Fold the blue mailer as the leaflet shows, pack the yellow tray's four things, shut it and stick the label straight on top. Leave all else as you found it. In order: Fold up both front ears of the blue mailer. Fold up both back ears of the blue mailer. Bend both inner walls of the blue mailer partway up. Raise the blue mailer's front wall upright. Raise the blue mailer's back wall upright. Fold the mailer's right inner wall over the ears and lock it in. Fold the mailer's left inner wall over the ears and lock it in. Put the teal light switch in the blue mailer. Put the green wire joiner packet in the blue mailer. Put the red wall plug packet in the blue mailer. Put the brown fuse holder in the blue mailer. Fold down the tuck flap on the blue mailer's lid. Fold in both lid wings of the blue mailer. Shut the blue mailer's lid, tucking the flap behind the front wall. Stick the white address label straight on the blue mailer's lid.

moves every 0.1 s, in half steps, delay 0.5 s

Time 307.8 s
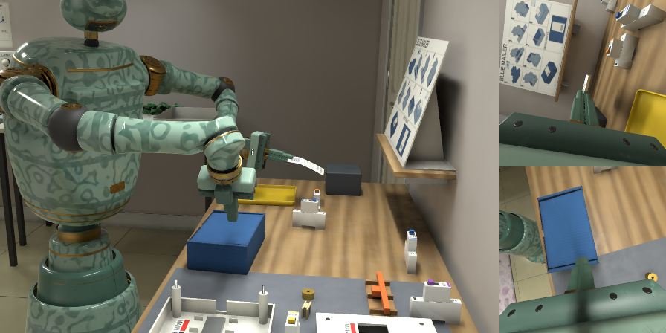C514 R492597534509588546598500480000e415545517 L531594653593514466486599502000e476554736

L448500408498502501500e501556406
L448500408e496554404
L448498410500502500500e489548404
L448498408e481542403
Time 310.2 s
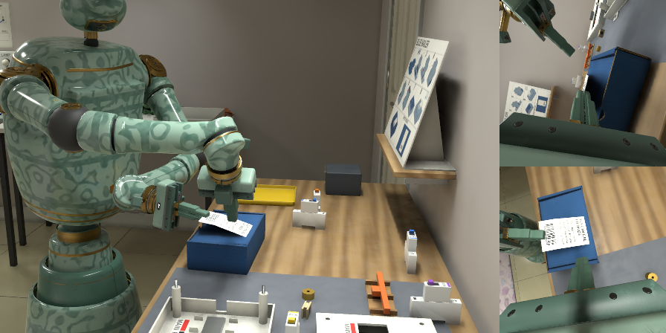C514 R492597534509588546598500480000e415545517 L477605558591514461486599503000e459589644

R521518568
R525522580e524508523
R521528573e525510525 L501500502
R517532557e520516523 L501502502
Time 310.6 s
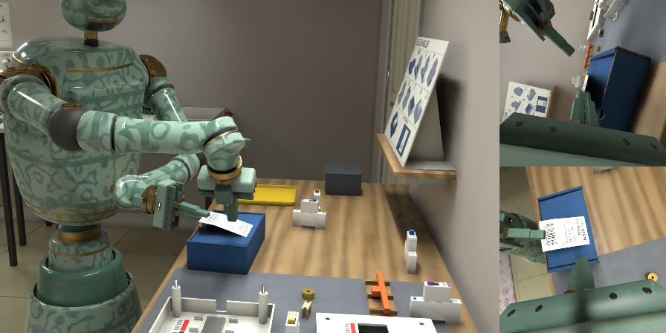C514 R492598534509588546598500480000e415545517 L477605558591514461486599503000e459589644

R510534531e511518517
R500534509 L497502499
R498524501
R500518500
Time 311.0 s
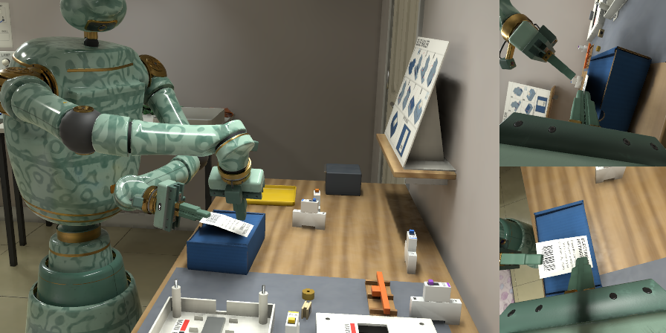C514 R497602550509588546598500481000e419547521 L478605558591514461486599503000e459589644

R500510500
hold
hold
L500500500500500500500
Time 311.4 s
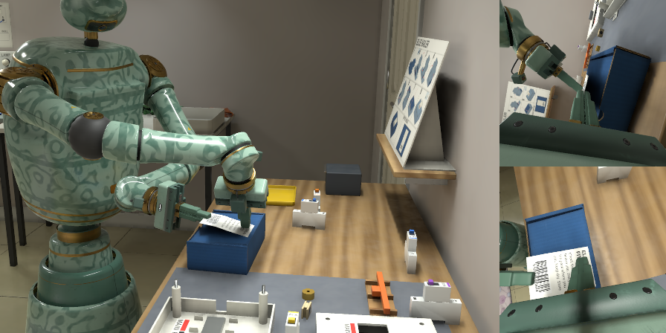C514 R499610555509588546598500481000e422551525 L478606558591514461486599503000e459590644

hold
hold
hold
L500498500500500500514
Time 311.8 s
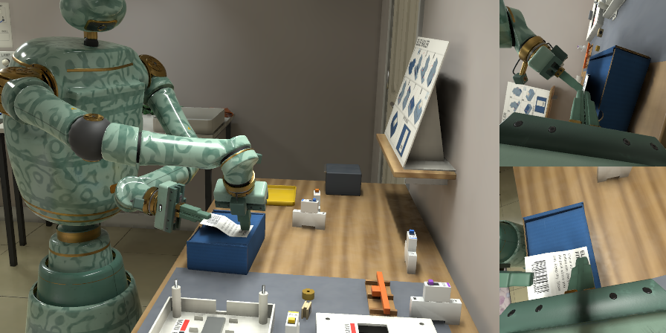C514 R499611555509588546598500481000e422552525 L478606558591514460486599503000e459589644

hold
hold
hold
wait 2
L500500500
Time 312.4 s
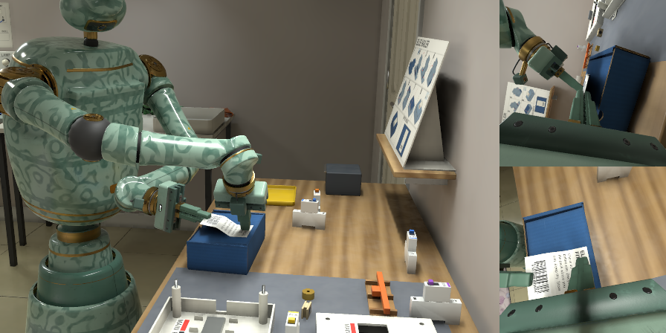C514 R499611555509588546598500481000e422552525 L478606558591514460486599503014e459589644

L482498505
L460496510498500501500
L460498510499504507500
R500506500 L478506510504510516500
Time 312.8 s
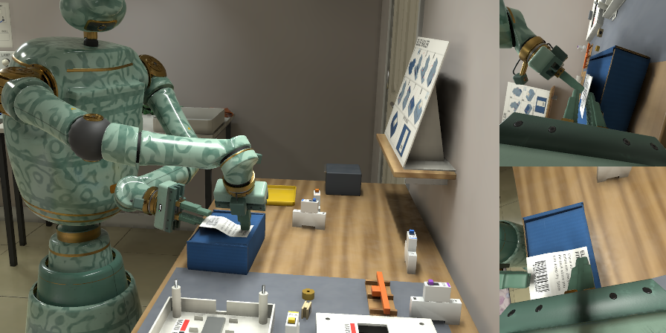C514 R499611555509588546598500481000e422552525 L478606558591514460486599503014e459589644

L490512510507514521500
L490512508506516524500
L489510508506516524500e528494521
L490512510508514523486e527492520
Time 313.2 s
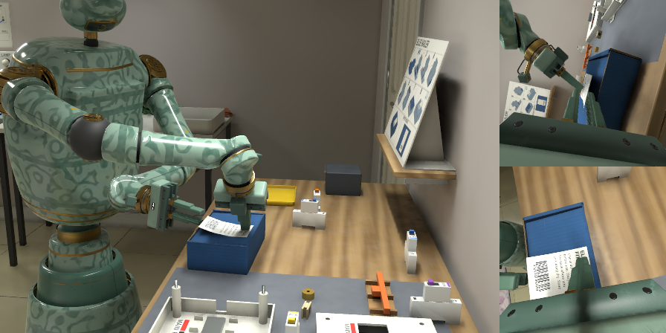C514 R499611555509588546598500481000e422552525 L472606559590515460485599503014e457591644

L497524506506510515500
R498506501 L501538502
R486506503 L508532498
R467506507 L510516497
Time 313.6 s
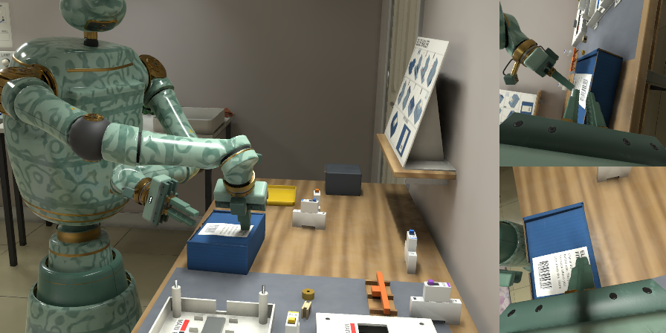C514 R499611555509588546598500481000e422552526 L469608561582531452470595510014e460592649

R456508508 L508504498
R455508509
R455508509
R453508510
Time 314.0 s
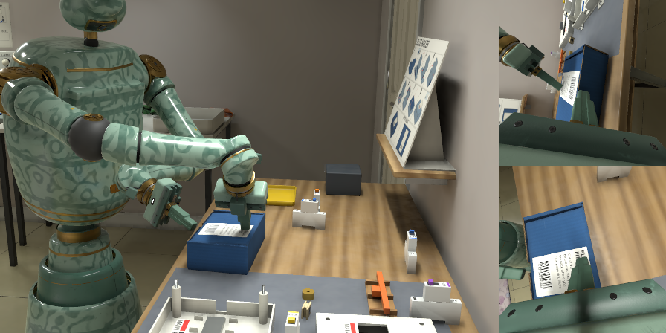C514 R499611555509588546598500480000e422552525 L469614562576540448462591515000e464592653

R453508510
R453506510
R454506511
R456506511
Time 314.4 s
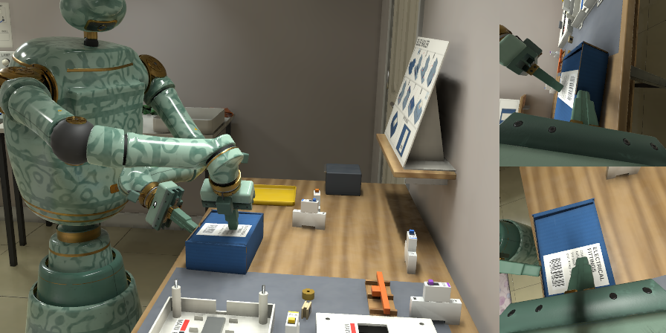C514 R491611557510588546598499480000e415552519 L470615562576540448462591515000e464591653

R467506507
hold
hold
hold
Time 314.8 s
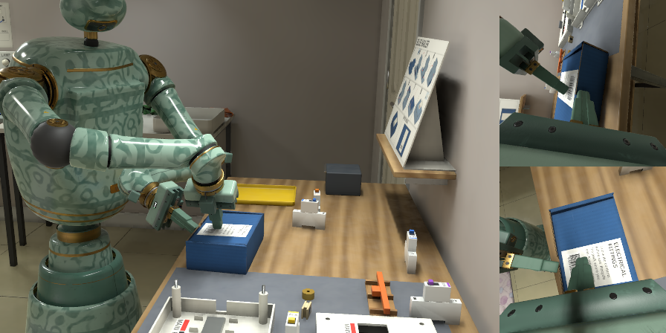C514 R481611559510588546598499480000e408552513 L470615562576540448462591515000e464591653

R498490501 L490492503
R498474496501500502510e500478496 L481480508499500503515
R501456481500502500500 L487466518501500511500
R504454461500504500520 L499458532504500520519
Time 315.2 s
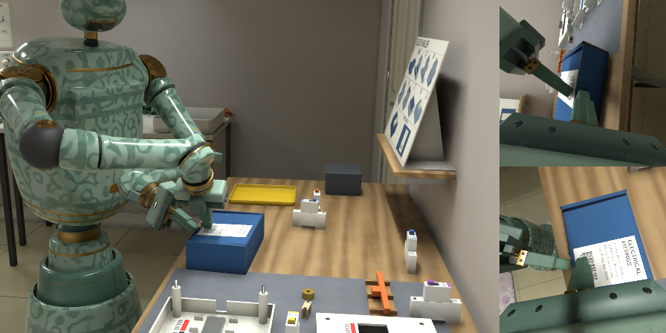C514 R476611560510588546598499480000e403553511 L470615562576540448462591515000e464591653

R508460436500508500500 L509452541505500527500
R514468417500510500520 L514452542506498528518e510506526
R514470408500510500500 L515452544507498530500e504506520
R514468408500510500519 L513450545506500531518
